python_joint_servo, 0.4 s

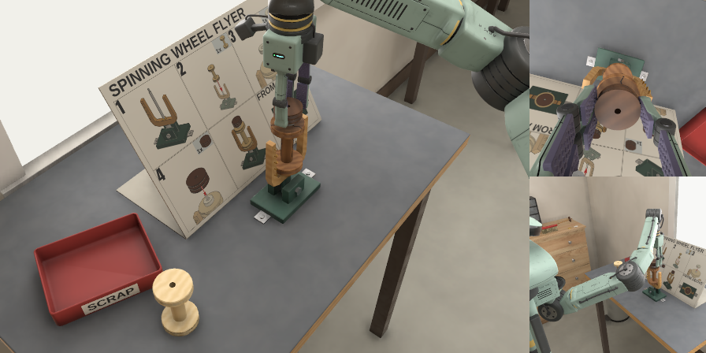R joints 49 109 -70 75 105 -113 -157, 767 -82 217, 0 0 -100, -17 98 0, 46. Torso joints 615. Base. Camera 409 510 763, 40 -58 -72, -83 -56 -1
arm.servo_j([0.847, 1.905, -1.226, 1.305, 1.828, -1.978, -2.746])
arm.gripper.move(0.046)
torso.move(0.615)
base.move(0.000, 0.000, 0.000)

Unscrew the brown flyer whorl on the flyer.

arm.servo_j([0.848, 1.900, -1.219, 1.308, 1.823, -1.978, -2.789])
arm.gripper.move(0.058)
